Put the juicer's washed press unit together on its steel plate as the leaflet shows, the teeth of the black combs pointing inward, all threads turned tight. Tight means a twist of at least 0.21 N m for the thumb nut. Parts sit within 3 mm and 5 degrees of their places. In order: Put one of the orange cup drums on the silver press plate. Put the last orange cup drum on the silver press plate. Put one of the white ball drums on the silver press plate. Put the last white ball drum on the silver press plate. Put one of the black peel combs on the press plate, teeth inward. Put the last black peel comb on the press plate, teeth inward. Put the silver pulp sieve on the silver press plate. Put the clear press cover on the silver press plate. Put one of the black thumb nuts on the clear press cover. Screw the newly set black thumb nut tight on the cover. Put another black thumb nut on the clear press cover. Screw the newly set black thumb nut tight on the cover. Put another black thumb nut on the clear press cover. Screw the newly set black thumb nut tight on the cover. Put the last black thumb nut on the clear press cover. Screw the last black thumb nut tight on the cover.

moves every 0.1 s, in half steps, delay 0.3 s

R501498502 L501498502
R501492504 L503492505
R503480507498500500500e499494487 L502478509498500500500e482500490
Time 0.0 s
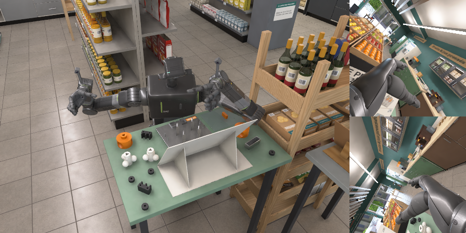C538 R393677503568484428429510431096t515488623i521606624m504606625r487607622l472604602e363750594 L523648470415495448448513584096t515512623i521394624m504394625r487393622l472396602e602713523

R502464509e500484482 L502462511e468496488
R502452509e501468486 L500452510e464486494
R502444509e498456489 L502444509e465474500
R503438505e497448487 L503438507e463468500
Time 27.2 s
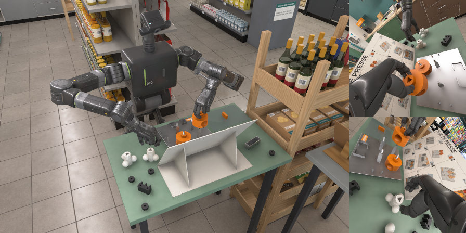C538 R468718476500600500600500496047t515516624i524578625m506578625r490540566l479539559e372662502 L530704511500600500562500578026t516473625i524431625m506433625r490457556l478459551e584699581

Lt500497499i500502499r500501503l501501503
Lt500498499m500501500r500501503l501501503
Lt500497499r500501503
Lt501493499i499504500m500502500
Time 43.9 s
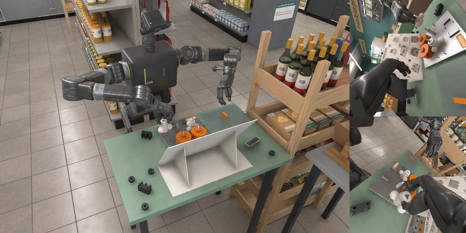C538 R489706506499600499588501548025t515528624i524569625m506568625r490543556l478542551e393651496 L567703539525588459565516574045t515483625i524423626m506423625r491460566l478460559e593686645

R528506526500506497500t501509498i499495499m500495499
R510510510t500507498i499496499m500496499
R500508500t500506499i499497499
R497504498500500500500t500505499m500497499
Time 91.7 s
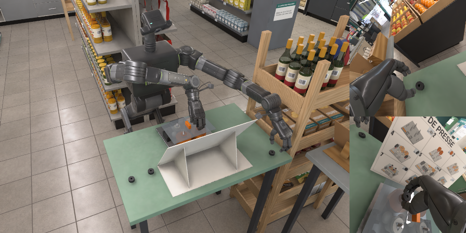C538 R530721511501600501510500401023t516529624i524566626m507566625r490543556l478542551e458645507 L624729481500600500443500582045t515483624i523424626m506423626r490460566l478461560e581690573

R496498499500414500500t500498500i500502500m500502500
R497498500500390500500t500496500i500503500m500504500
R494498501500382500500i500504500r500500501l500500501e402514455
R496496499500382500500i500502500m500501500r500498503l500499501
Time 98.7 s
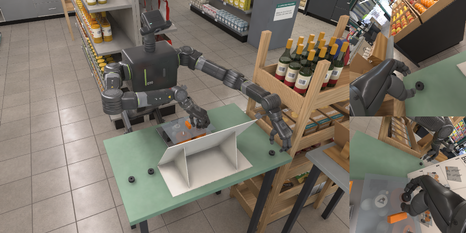C538 R529721511499600500600501503033t515523624i524571625m507571625r490540566l479539559e430669489 L624729480500600500443500582045t515483624i523424626m506423626r490460566l478461560e581690573

R497500500500398500500
R499498502501392498500
R499498502501390498500t500501500i500498500m500497500
R499498502498386499500t500503500i500496500m500495500
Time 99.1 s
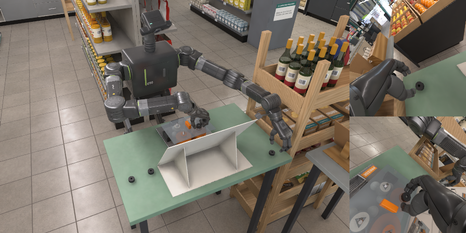C538 R530721510499600500578501562033t515523624i524571625m507571625r490540566l479539559e436680490 L624729480500600500443500582045t515483624i523424626m506423626r490460566l478461560e581690573

R499498502498388499500i500496500e612482553
R499498502500406500500t500503500i500496500m500495500
R497498500500432500500t500503500i500496500m500501500e570474544
R496498499497484500500t500499500i499500500m500499500
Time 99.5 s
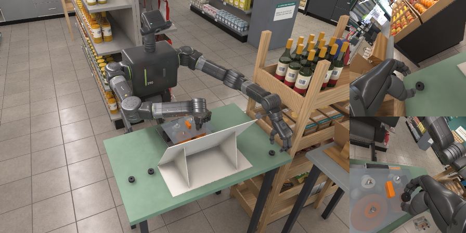C538 R530721510500600500512499599027t515526624i524568625m507567625r490540566l479539559e456681498 L624729480500600500443500582045t515483624i523424626m506423626r490460566l478461560e581690573

R496498499497534500500t500509498i499497499m499495498r500500499l500500499
R494498498498578499500t501520494i499491497m499490496r500500497l500500497
R496498499500604500500t502523492i499488496m499488495e401512449
R494498501500616500500t503524491i498487496m500487494r500500497
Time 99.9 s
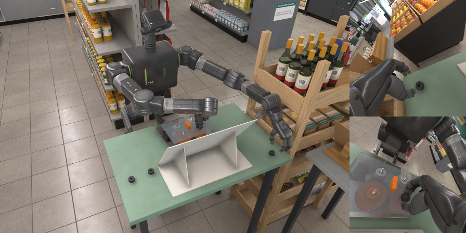C538 R530721510500600500495500600025t515527624i523567625m506566625r490540566l479539559e461679501 L624729481500600500443500582045t515483624i523424626m506423626r490460566l478461560e581690573

R496496502500616500500t503523492r500500497l501501498
R496496502500608497500l501501498e413474473
R496496502500600497500r500500497l501501498
R496496502500594497500t503521493i499489497m499488496r500500497l500500498
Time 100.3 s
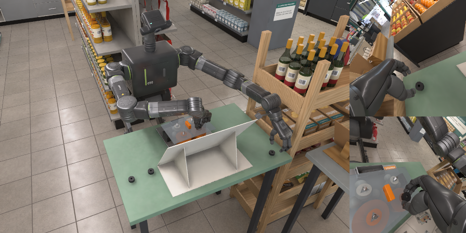C538 R530722510499600500564501576021t515530623i524565625m507566625r490540562l479539556e440680492 L624729480500600500443500582045t515483624i523424626m506423626r490460566l478461560e581690573

R498496503501588498500t503520493i499490497l500500498
R498498503500584500500t502518494i499491497m499489496r500501497l500500498
R498498503500586500500t502517495i498492498l500501498e506490502
R498498503498592499500t502516495m500490496e523530502
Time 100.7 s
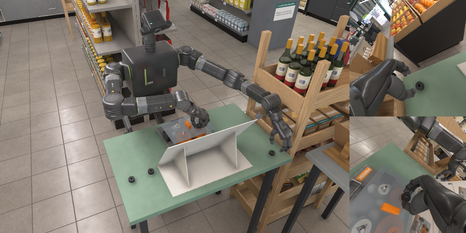C538 R530721511499600500598501521021t515529623i524565625m506566625r490540559l479540553e430671489 L624729480500600500443500582045t515483624i523424626m506423626r490460566l478461560e581690573

R498498503498600499500t503515495r499501499
R499498502498608499500t503515496i499492498l500501499
R499498502500614500500r499502499
R499498502499616502500t502517495e598482535
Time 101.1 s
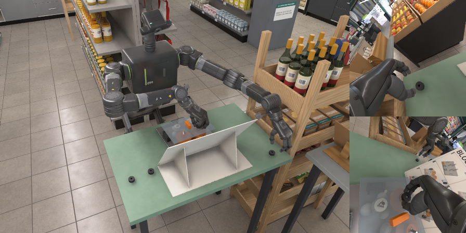C538 R530722511500600501594501467021t515529623i523565625m506566625r490541557l479541551e431671490 L624729480500600500443500582045t515483624i523424626m506423626r490460566l478461560e581690573

R500498503499616502500e602480543
R500498503499616502500e603472553
R499498502499610502500t502510497i499496499m500494498e588480552
R499496502499590502500t501502500i500499500m500499500
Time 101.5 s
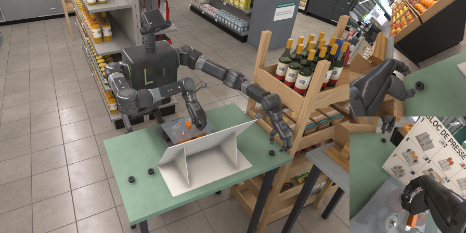C538 R530722511500600501534501406021t515529624i524565625m507565625r490543556l478542551e451669496 L624729480500600500443500582045t515483624i523424626m506423626r490460566l478461560e581690573

R499496502499556502500t501499500i500501500m500501500
R498498503499502502500t501499500i500502500m500501500
R496498502499450502500t501498500i500502500m500501500
R494498501500412500500t500497500i500503500m500502500e437480464
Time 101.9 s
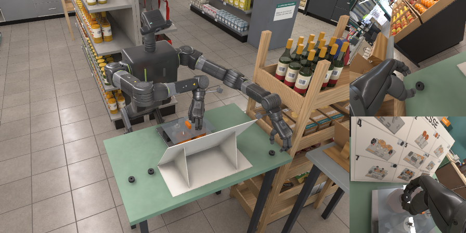C538 R530721511501600500476501403023t514527624i524565625m507566625r490543556l478542551e463666503 L624729481500600500443500582045t515483624i523424626m506423626r490460566l478461560e581690573

R494498501500392500500t500497500m500503499
R494496501500386500500
R497498500500384500500i500501500m500502500r500499502l500499501
R497498500501382498500t500499500i500501500r500498506l501498505e404514464
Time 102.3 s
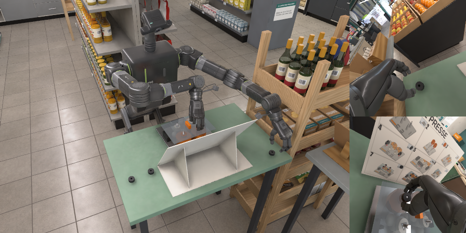C538 R530721511500600500524500403029t515525624i524569625m507569625r490543556l478542551e454664498 L624729480500600500443500582045t515483624i523424626m506423626r490460566l478461560e581690573

R497498500501386498500i500501500r500499505l500498504
R496496499501396498500i500501500r500499503l501498506e433506483
R498496499501408498500i500501500r501498503
R498496499501412498500r501498503l501500504
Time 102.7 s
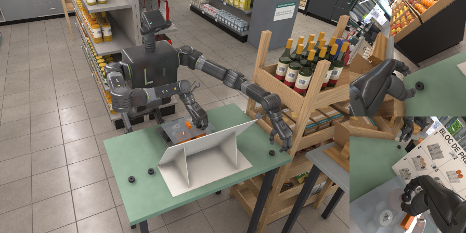C538 R530722511499600500587501450032t515523624i524570625m507571625r490541561l478540554e436667491 L624730480500600500443500582045t515483624i523424626m506423626r490460566l478461560e581690573

R498498499501416498500r500499503l500500502
R500498497501416498500e504536498
R498498499501414498500r500501501e523532502
R497498500498412499500r500501501
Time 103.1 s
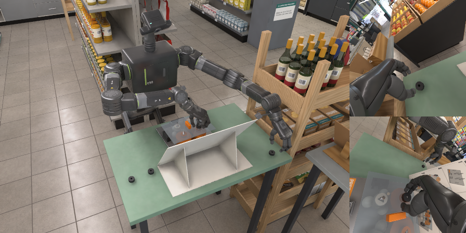C538 R529721511499600500599501510033t515523624i524571625m507571625r491539564l479539559e430670489 L624729481500600500443500582045t515483624i523424626m506423626r490460566l478461560e581690573

R497498500498406499500r500501501
R499498502500396500500
R499498502500388500500e600516533
R499498502500384500500
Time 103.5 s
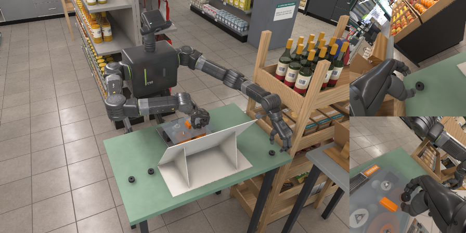C538 R530721510500600499576501565033t515523624i524571625m507571625r490540565l478539559e436677490 L624729480500600500443500582045t515483624i523424626m506423626r490460566l478461560e581690573

R499498502500392500500t500503500i500496500m500496500e610484553
R498498503500410500500m500495500e594474552
R497496500498434499500i500495500m500495500
R496496499498466499500t500503500i500496500m500496500
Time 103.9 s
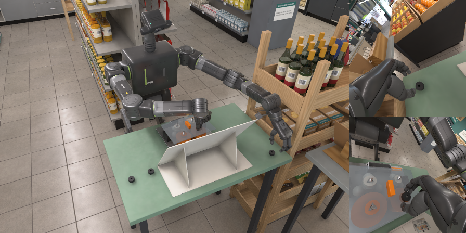C538 R530722510500600501509499600032t515524624i524570625m507570625r490540566l478539559e457679499 L624729480500600500443500582045t515483624i523424626m506423626r490460566l478461560e581690573

R496498499
Rt500500501i500501500m499500500
Rt501506499i499495499m500496499
R497498500499502502500t501517495i498490497m499491496r500500497l501501498
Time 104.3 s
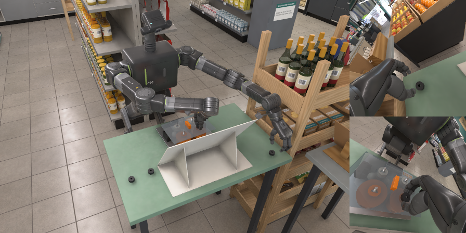C538 R530721511501600501478499598024t515526624i524566626m507565625r490540566l478539559e465676504 L624729481500600500443500582045t515483624i523424626m506423626r490460566l478461560e581690573

R497498500499520502500t502523492i498486496m500488495
R496498499500546500500t502520493i499488496r500500497l501501497e459500472
R496498499498576499500t502519494i499487497m500489496r500500497
R494498501498600499500t502518495i498488497l500500498
R494498501500614500500t503517495i498489497m499490497r500500497l500500498e390496451
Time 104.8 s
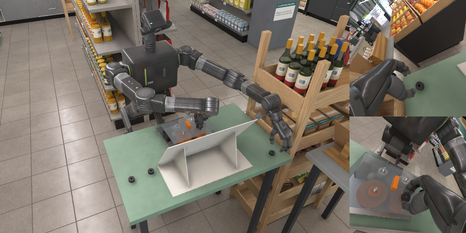C538 R530721510499600500487500599021t515529624i524565625m506564625r490540563l479540557e461676501 L624729480500600500443500582045t515483624i523424626m506423626r490460566l478461560e581690573

R496498499501616498500t503514496i498491497m499492497r500500497l500500498
R496498499501612498500t504512497i499492498m499493498l500501498e410458474
R496498502500600497500t503510497i499493498m500494498r500501497l500501498e432436487
R496498502500592497500t502509498l500501498
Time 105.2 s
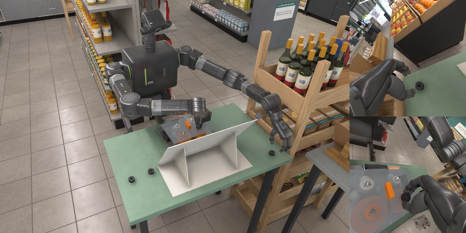C538 R530721510499600500553501585021t514529624i524565626m506564625r490540560l479540555e441675492 L624729480500600500443500582045t515483624i523424626m506423626r490460566l478461560e581690573

R496498502501584498500i499493498l500501498
R496498502501576498500r499501499e493418517
R496498502500572500500e509424522
R495498504499574502500t503510497r499502499e517460515
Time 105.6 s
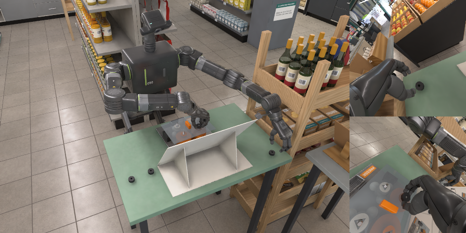C538 R530721510500600500592501539021t515528624i524565625m506564625r490541557l478541552e432665490 L624729480500600500443500582045t515483624i523424626m506423626r490460566l478461560e581690573

R495500504500576500500e519508501
R498500503498578499500e528538493
R498498503500592500500t503511498i498493498e549536504
R498498503499606502500t503514497i498492498m500493498
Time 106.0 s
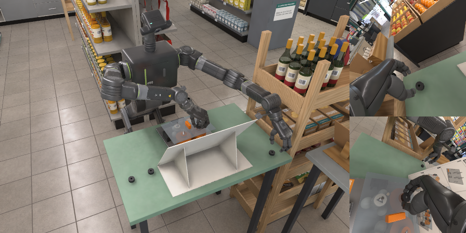C538 R530721511499600500599501488021t514528624i525565625m506564625r490542556l478542551e432652493 L624729480500600500443500582045t515483624i523424626m506423626r490460566l478461560e581690573

R499498504499616502500t503515496i498491497m499492497
R499498504499616502500t503514496e601494542
R499498504500618500500t503512497i499492498m500494498
R500498503497612500500t503509498i499495499m500496499e591534542
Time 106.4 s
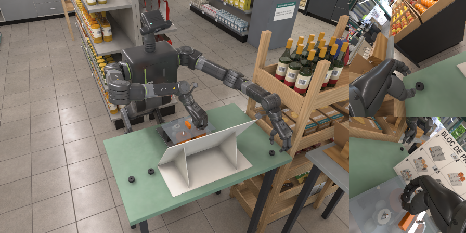C538 R530722511500600501566501425021t515528624i524565625m506564625r490543556l478542551e445656496 L624729480500600500443500582045t515483624i523424626m506423626r490460566l478461560e581690573

R499498504499596502500t501503500i500498500m500499500
R498498503499570502500t501500500i500501500m500501500
R499498502500520500500t501499500i500501500
R498498503500468500500t501498500i500502500m500502500
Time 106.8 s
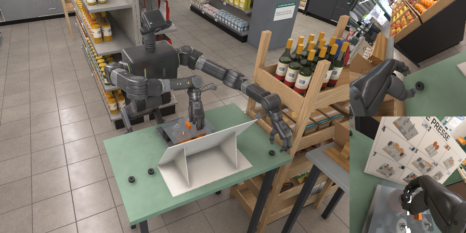C538 R530721511501600500502500400021t514528624i524565625m506564625r490543556l478542551e459658502 L624729480500600500443500582045t515483624i523424626m506423626r490460566l478461560e581690573

R496498502500422500500t501498500i500502500m500502500
R496498502500396500500t500496500i500504500m500504500e423506453
R497498500500386500500t500498499m500503499
R496498499500386500500t500498500m500503500
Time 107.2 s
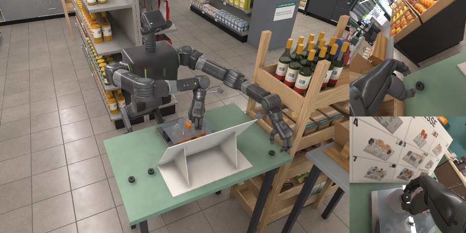C538 R530722511500600500483500401025t515526624i524567626m506566626r490543556l478542551e463661504 L624729480500600500443500582045t515483624i523424626m506423626r490460566l478461560e581690573

R494500501500382500500m500502500r500499502l500500503
R494498501500386500500r500498506l501498505
R497498500501394498500r500499504l501497505
R498498499501404498500r501497504l501498504e446520485
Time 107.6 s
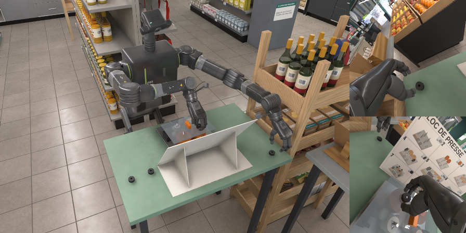C538 R530722511500600500555500417032t515523624i524570626m506570625r490543556l478542551e446663495 L624729480500600500443500582045t515483624i523424626m506423626r490460566l478461560e581690573

R498498499501410498500r501498504l500500503
R498498499501412498500l500500502
R498496499501414498500r500500502l500500502
R498498499500412500500r499501502
